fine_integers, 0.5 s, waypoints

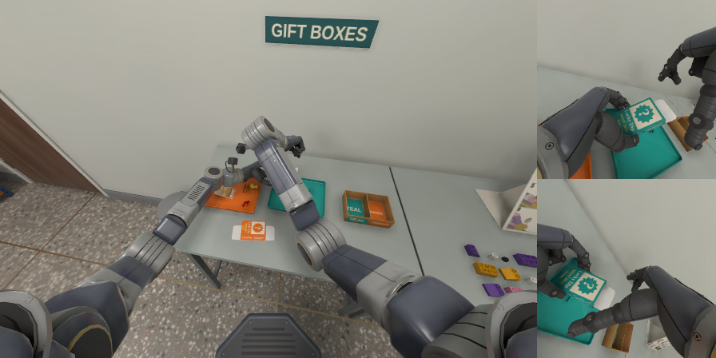R 600 -93 175, -13 -49 -86, 97 -25 0, 96, tips 74 -25 102, 21 106 124, 5 76 111, -9 38 59, -21 38 54. L 618 -25 79, -22 -90 -39, -97 25 -2, 51, tips 15 -13 124, 23 -79 125, 6 -79 125, -10 -43 56, -22 -41 51. Base. Head 0 49. Camera 113 1 648, 66 0 -75, 0 -100 0
60012,-9281,17523,21800,16840,-5949,9600,7422,-2505,10153,2086,10573,12415,464,7552,11143,-949,3810,5936,-2113,3807,5414,61835,-2517,7934,12566,-16504,8637,5104,1486,-1312,12435,2318,-7941,12548,612,-7891,12491,-979,-4337,5593,-2223,-4143,5086,0,0,0,8,8487

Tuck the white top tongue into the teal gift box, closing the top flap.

60003,-9299,17528,21804,16843,-5945,9600,8622,-2305,9253,2078,10624,12430,459,8832,11774,-965,3815,5894,-2075,3812,5424,61840,-2540,7931,12570,-16510,8629,3601,1680,-4541,11728,2216,-6538,12346,562,-6113,11980,-986,-4343,5654,-2197,-4145,5085,4,53,-445,31,8492
